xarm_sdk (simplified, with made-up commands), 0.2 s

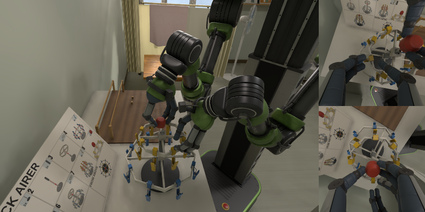R 580 -65 289, 0 0 -100, -100 9 0, 24, tips 0 -21 145, 12 19 147, -12 21 146. L 575 22 262, 43 -24 -87, -51 -86 -2, 28, tips 0 23 146, 12 -21 147, -12 -22 146. Base. Camera 869 262 662, -53 -61 -58, -77 64 3
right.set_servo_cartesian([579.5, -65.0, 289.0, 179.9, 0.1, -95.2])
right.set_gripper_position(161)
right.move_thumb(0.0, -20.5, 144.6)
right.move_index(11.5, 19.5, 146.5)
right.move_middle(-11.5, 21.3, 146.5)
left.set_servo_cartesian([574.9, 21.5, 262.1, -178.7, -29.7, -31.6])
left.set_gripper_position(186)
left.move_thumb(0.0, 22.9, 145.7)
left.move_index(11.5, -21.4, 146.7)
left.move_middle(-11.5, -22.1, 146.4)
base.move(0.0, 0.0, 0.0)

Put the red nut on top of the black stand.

right.set_servo_cartesian([574.2, -58.3, 278.6, 180.0, 0.4, -93.0])
right.set_gripper_position(60)
right.move_thumb(0.0, -8.9, 140.5)
right.move_index(11.5, 9.8, 143.3)
right.move_middle(-11.5, 10.6, 142.8)
left.set_servo_cartesian([575.3, 21.2, 262.0, -178.7, -29.7, -31.6])
left.set_gripper_position(183)
left.move_thumb(0.0, 22.8, 145.8)
left.move_index(11.5, -21.7, 146.8)
left.move_middle(-11.5, -21.9, 147.1)
